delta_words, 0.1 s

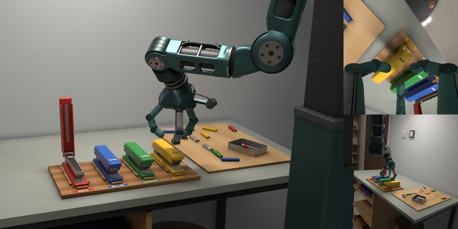R 11 376 1182, -9 100 4, -77 -5 -64, 46, tips 0 -31 136, 27 16 137, -27 16 136. Base. Camera 473, 1 25 97, 100 -3 0

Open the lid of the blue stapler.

R left 35 up 2 near 41 tipaway 3 ccw 16 tipright 3t500500500i500500500m500500500 B500500500
